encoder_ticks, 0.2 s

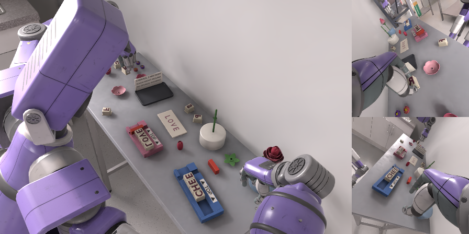R joints 116 74 -74 95 122 -83 -59, 459 -306 1012, -1 0 -100, 16 99 0, 24, tips 15 20 124, 15 75 125, 6 43 74, -10 40 66. L joints 117 70 -85 68 125 -90 -88, 489 408 952, 1 0 -100, -6 100 0, 12, tips 15 -27 124, 15 -66 125, 6 -43 71, -10 -40 63. Torso joints 385. Base. Camera 48 -531 1718, 42 56 -72, 81 -59 1
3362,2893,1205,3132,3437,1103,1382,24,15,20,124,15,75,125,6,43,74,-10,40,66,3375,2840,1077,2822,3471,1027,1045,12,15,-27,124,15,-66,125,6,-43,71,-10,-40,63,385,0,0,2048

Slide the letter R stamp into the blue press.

3361,2893,1205,3132,3436,1104,1381,24,15,20,124,14,74,125,6,43,74,-10,40,66,3422,2895,1055,3006,3463,1131,1240,0,16,-39,122,16,-55,122,6,-43,69,-10,-40,60,386,0,0,2048
